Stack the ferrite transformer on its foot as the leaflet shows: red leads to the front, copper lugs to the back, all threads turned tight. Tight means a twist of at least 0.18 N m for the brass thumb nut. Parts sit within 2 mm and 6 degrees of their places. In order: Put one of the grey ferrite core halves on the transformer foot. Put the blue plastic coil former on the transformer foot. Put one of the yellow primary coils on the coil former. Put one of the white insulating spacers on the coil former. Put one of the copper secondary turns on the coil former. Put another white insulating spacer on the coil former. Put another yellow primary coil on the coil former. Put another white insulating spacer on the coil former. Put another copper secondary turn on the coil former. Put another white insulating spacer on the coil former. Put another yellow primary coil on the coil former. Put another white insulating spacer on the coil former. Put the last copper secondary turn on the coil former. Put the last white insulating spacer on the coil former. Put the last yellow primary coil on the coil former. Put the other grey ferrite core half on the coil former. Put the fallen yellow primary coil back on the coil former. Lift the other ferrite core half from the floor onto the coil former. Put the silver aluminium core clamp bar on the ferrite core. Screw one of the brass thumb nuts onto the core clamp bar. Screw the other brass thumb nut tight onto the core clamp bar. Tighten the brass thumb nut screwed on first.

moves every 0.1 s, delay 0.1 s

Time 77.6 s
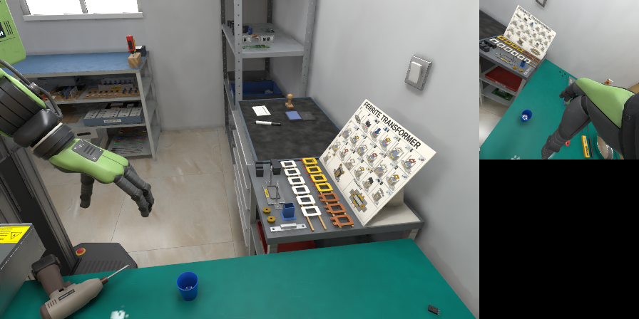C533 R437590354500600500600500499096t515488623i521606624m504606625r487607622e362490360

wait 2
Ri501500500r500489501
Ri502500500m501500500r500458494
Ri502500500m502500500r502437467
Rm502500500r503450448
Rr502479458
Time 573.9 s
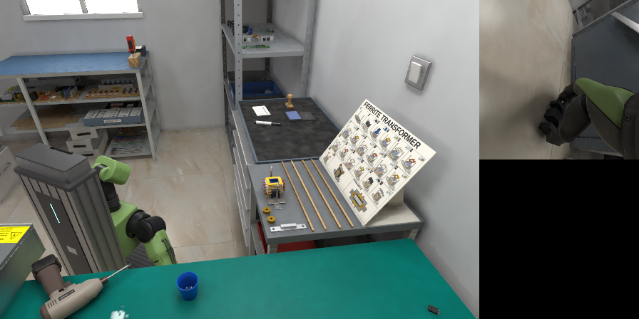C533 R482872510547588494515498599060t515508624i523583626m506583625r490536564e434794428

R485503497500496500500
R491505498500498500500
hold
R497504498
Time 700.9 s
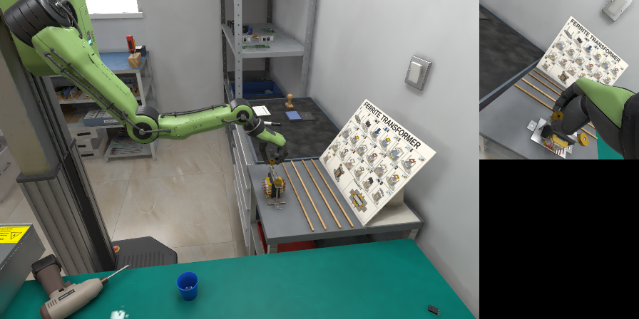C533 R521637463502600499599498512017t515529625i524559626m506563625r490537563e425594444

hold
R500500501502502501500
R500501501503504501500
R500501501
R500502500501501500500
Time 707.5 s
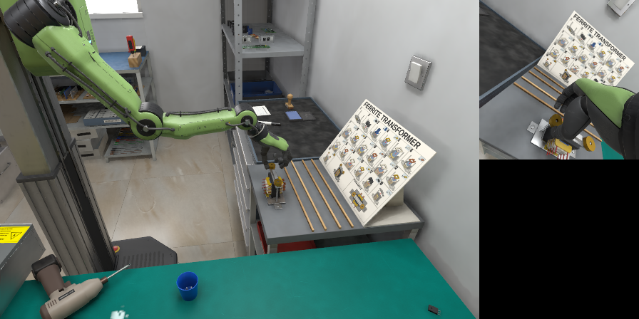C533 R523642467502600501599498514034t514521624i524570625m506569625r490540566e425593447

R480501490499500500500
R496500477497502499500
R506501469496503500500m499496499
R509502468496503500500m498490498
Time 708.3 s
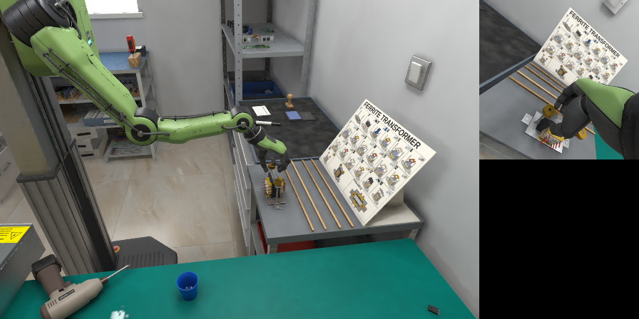C533 R524642459502600498599498512030t515524624i524569625m506568625r490540566e427592444

R496500515502499500500i500501500
R491499493499501499500
R492500487t501504500
hold
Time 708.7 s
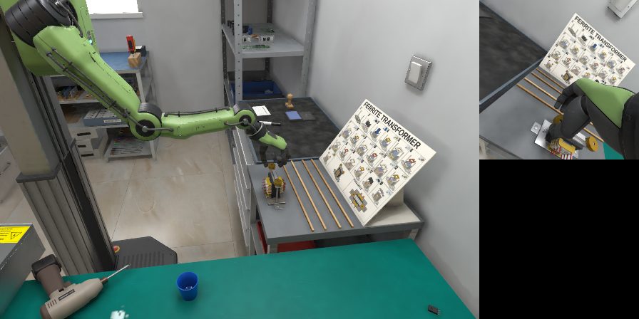C533 R522642463502600499599498513032t516523624i524570625m506570626r490540566e425594444

Rt499500500
hold
hold
hold
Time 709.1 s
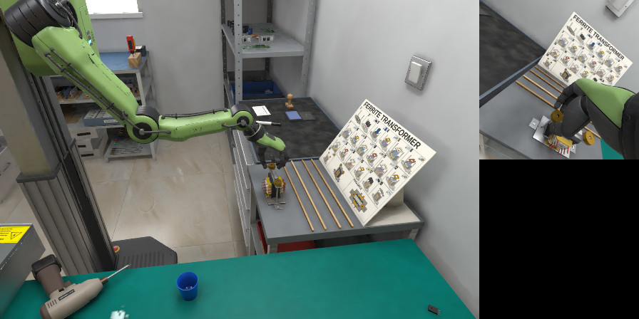C533 R522642463502600499599498513031t515524624i524570625m506570626r490540566e425594444

R498500512502499501500
R495500523503498501500
R490500518
R486500504
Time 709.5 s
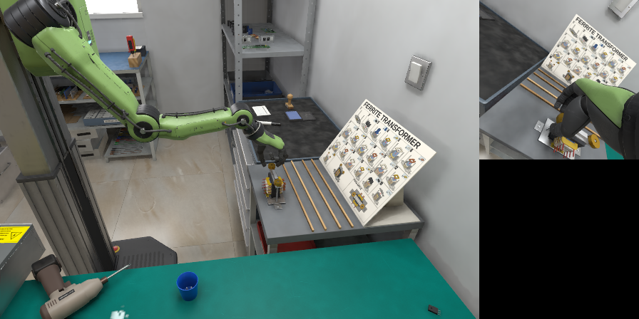C533 R520642468501600502599498515031t515524624i524570625m506570626r490540566e423594447

R491500487499501500500
R500500475497503499500
R506501468496503499500
R508502469496503500500m499491498
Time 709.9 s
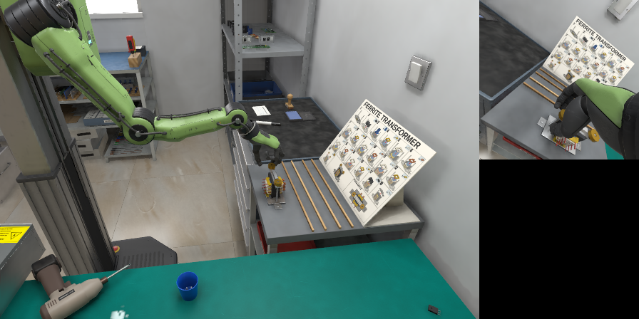C533 R518642463503600499599497513035t515524624i524571625m507577627r490540566e421596443

R513501484i499496500m500493498
R518500504501500500500i499495499m500499499
R515499524503498501500m500501500
R504500533504497501500i500499500
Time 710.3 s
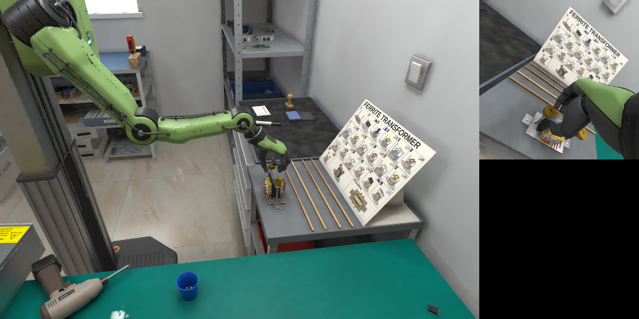C533 R524642459502600498599498511030t515524624i524569625m506569625r490540566e428591444

R485499526504497500500t504502500i500501500
R473499512t506508499
R480500491499501500500t502503500
R496500477497502500500t500501500
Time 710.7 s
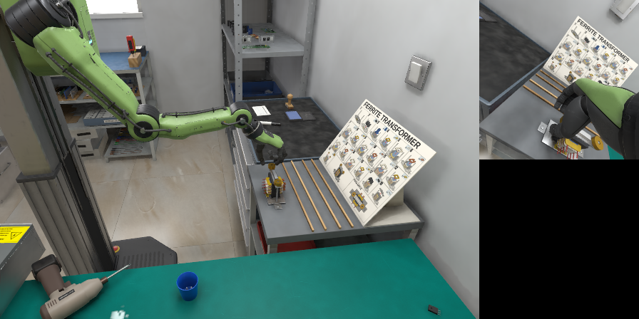C533 R519642468502600502599498514031t515523624i524570625m506570625r490540566e422595447

R506501469496503500500
R509502468496503500500m498491498
R513502483t500499500m499493498
R518500503501500500500i499495500m500499500
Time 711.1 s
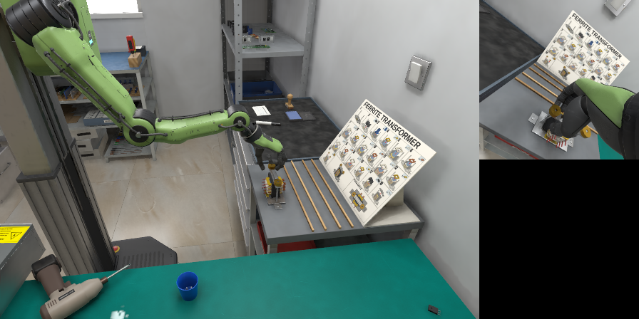C533 R520642457502600497599498511031t515524624i524572625m506570625r490540566e424594442

R514499524503498500500i500499500
R503500534504497501500
R485500527504498501500
R474498511502499500500t505507500
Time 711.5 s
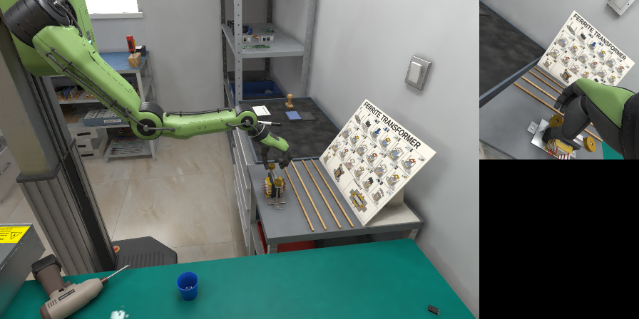C533 R523642467501600501599499514034t513520625i524570625m506569625r490540566e426593447

R480500490499500500500t501502500
R496500477497502499500
R506502469496503499500
R509502468496503500500m498492498
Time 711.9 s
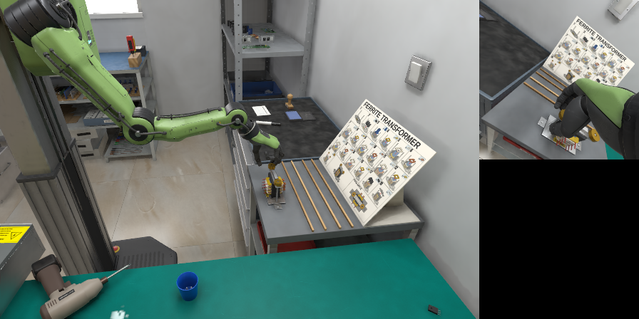C533 R518642463503600499599498513035t515524624i524570625m508577627r490540566e422596443

R513501483m499493498
R518500503501500500500i499495500m500499500
R514499524503498501500i500499500
R503500534504497501500
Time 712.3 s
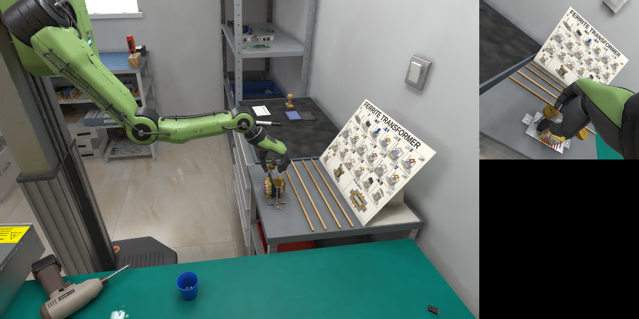C533 R524642459502600498599498511030t515524624i524569625m506569625r490540566e428591444

R485499527504498500500
R474499511t505507500
R480501490499500500500t501503500
R496500477497502500500t500501500
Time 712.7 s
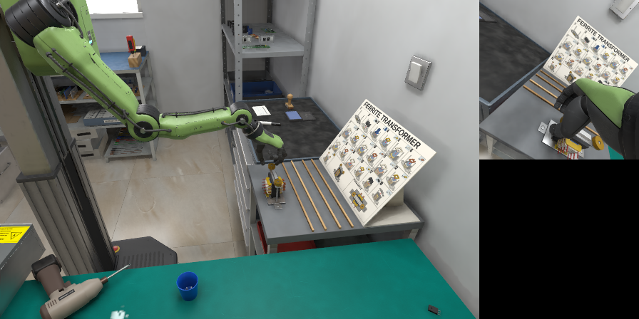C533 R517642468502600502599498514031t515524625i524570625m506570626r490540566e421596446

R506501469496503500500m499497499
R509502468496503500500m498491498
R513501483m499493498
R518500503501500500500i499495500m500499500
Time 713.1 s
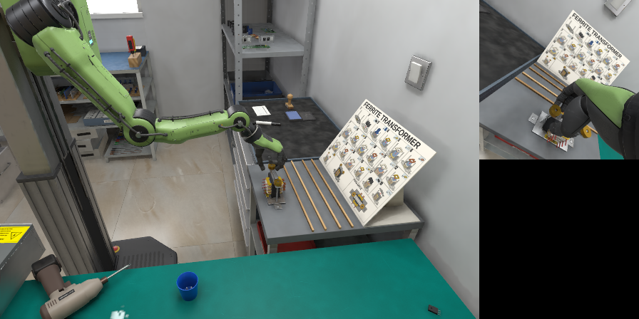C533 R520643457502600497599498511031t515524625i524571625m506569625r490540566e424594442

R514499524503498500500i500499500m500501500
R505500532503497501500
R495499515
R492499494500501499500t506507499
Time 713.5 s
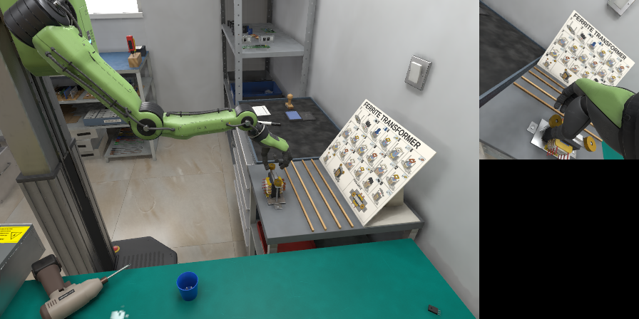C533 R524642466501600500599499514036t512518625i524569625m506570625r490540566e427592446

R493500488t503505499
hold
R500500499500500500500t499500500
hold
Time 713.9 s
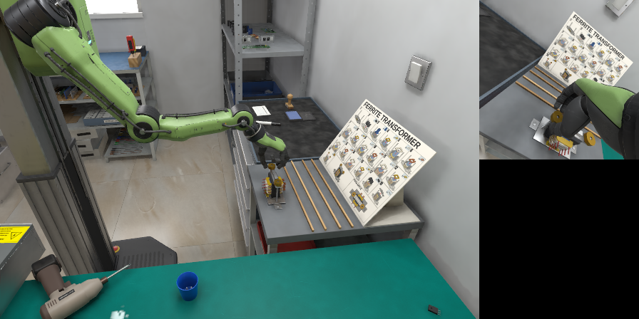C533 R522642463502600500599498512030t516525624i524569625m506570625r490540566e425593445

hold
hold
R497500511501498500500t500499500
R493500522502497501500
